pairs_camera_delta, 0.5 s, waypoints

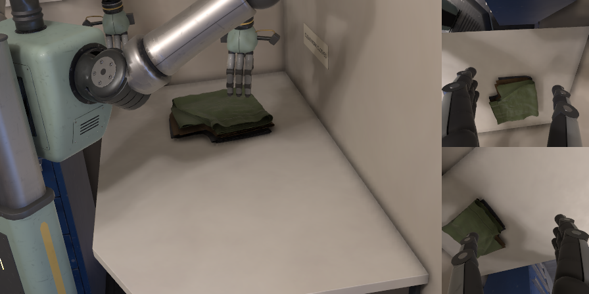R 63 -185 1513, 7 83 56, -23 56 -80, 126, tips 0 -76 145, 23 74 147, 0 74 146, -23 74 146. L -294 -274 1725, 10 82 56, -3 -56 83, 126, tips 0 76 145, 23 -74 147, 0 -74 147, -23 -74 147. Base. Camera 815, -8 -88 -47

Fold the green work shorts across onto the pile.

R: position x=+0 y=-1 z=+2 rotation rx=-0.1 ry=-0.1 rz=+0.0 thumb thumb_x=+0 thumb_y=+1 thumb_z=+0 index index_x=+0 index_y=-1 index_z=+0 middle middle_x=+0 middle_y=-1 middle_z=+0 ring ring_x=+0 ring_y=-1 ring_z=+0 | L: position x=+0 y=+0 z=+1 thumb thumb_x=+0 thumb_y=+0 thumb_z=+0 index index_x=+0 index_y=+0 index_z=+0 middle middle_x=+0 middle_y=+0 middle_z=+0 ring ring_x=+0 ring_y=+0 ring_z=+0 | base forward=+0 left=+0 turn_left=+0.0
